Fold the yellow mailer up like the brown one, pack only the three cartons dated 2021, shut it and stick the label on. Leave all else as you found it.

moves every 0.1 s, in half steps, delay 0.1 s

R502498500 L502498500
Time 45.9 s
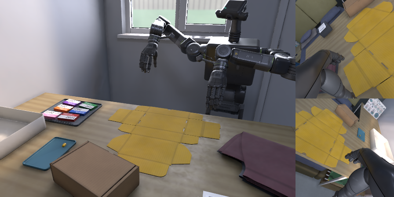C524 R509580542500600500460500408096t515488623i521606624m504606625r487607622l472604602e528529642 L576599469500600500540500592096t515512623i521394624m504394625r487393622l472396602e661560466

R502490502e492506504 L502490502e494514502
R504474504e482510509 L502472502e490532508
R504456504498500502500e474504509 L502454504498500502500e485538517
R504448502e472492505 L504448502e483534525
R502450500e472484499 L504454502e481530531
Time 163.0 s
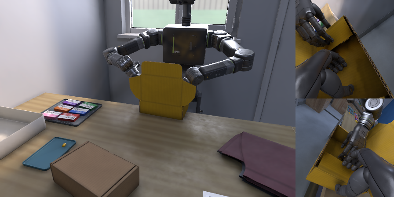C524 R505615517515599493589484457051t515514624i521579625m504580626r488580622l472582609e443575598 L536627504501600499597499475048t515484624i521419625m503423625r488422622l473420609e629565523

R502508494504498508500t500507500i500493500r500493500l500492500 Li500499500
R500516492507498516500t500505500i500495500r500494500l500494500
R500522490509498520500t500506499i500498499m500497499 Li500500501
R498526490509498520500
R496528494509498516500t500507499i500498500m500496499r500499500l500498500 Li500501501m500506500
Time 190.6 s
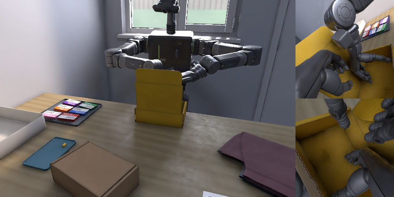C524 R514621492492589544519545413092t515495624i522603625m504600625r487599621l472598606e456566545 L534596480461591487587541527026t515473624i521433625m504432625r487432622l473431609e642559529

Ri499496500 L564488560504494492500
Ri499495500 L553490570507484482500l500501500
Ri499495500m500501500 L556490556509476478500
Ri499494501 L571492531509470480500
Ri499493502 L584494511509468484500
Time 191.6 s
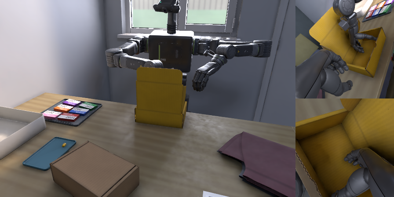C524 R515621491491589544519545413088t515495624i521596626m504600624r487599621l472598606e456566545 L567593494481597487582523553026t515473624i521433625m504432625r488432622l472430609e663554551

Ri500503499
R495498516t500506500i500499499m499493501r500493500l500495502
R497460522t500511500i500493499m499487501r500488500l500490504
R499422522t500511500i500489500m500487501r500488500l500495502
R501396518t500503500i500498500m500499500r500495500l500498501
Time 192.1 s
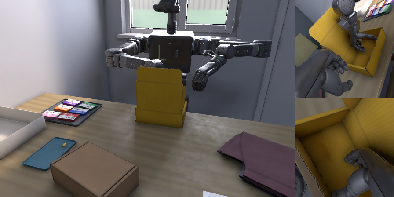C524 R514620493490588547518548414078t515500625i521593626m504593625r487593621l473592608e456566545 L567593494481597488582522553026t515473624i521433625m504432625r488432622l472430609e663554551

R505398524t500516499i500492500m500496499r500497500l500499500e500446500
R507402534t500503500i500498500m500498500e498446502 Le500494500
R512414554t500512500i500493500m500495500e488454508
R517436583500498500500t500495500i501501500m500499500e480468511
R512454604e467480517
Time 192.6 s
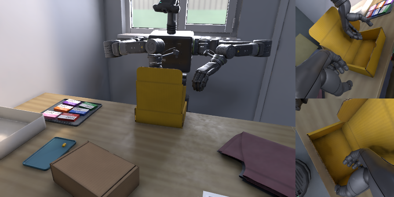C524 R516596500490587548518549415058t515512625i520584625m504585625r487586621l473588609e454553546 L567593494481597488582523553026t515473624i521433625m504432625r488432622l472430609e663553551

R496464610e455488524
R462472592i500501500e441490534
R420484565
R391492540 L498500502
R379496531502502500500
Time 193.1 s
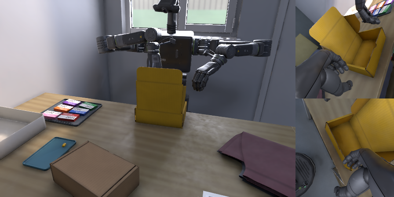C524 R511587522489588547519548414062t515508624i521585626m504585625r487586621l473588609e441550554 L567592494481597488582523553026t515473624i521433625m504432625r488432622l472430609e663553551

R379496521498504500500
R380498507490508500500
R380500491484514501500
R381504479480518503500e441508578
R381504471478520503500
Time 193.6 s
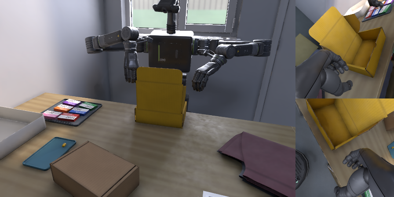C524 R482587525492590543514544411062t515508624i521585626m504585625r487586621l473588609e421554572 L567593494481597488582522553026t515473624i521433625m504432625r488432622l472430609e663553551

R383506469476520503500
R383504469476520501500
R385506470474520501500
R383506469474522501500
R385506468474522503500
